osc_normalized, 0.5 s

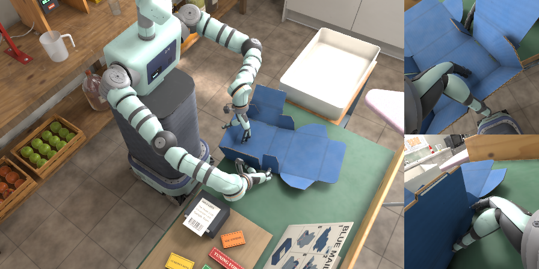R 663 -123 35, -47 71 -53, 88 40 -26, 81, tips 13 -11 103, 18 89 104, 2 93 105. L 507 -46 40, -38 -38 -84, -89 -11 45, 81, tips 13 11 103, 18 -89 104, 2 -89 105. Base. Camera 927 -723 1175, -38 43 -82, 81 59 -6

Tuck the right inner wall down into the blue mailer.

[0.000, 0.000, 0.000, 0.000, 0.000, 0.000, -0.77, 0.000, 0.000, 0.000, 0.000, -0.032, 0.007, 0.008, -0.013, 0.003, 0.000, 0.000, 0.000, 0.000, 0.000, 0.000, -0.64, 0.030, -0.199, 0.007, 0.000, 0.000, 0.000, 0.002, 0.058, 0.030, 0.000, 0.000, 0.000]
